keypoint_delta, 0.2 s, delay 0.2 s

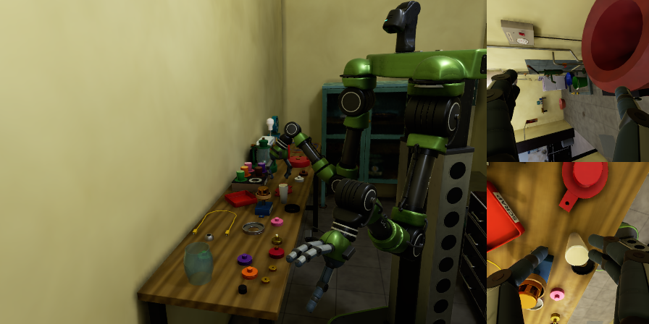R 149 555 1652, -1 100 1, 99 1 10, 54, tips 0 -36 145, 12 35 147, -12 35 147. L 106 459 643, -71 33 -62, 25 94 22, 126, tips 0 75 145, 12 -74 147, -12 -74 147. Base. Camera 690, -1 28 96, 100 5 0

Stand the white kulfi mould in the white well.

R517503469496500496505500501t500500500i500500500m500500500 L500500500500500500500500500 B500500500
